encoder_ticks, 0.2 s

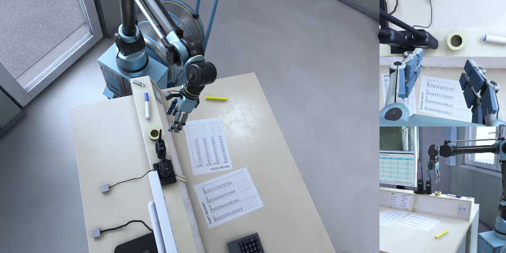R joints -65 7 94 -24 87 121, 616 518 1049, 38 -12 -92, -78 -58 -25, 75. Camera 1008 708 1983, -40 -12 -91, -53 84 12
1310,2132,3113,1773,3032,3430,75

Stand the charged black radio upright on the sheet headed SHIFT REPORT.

1297,2232,3117,1731,3089,3374,75
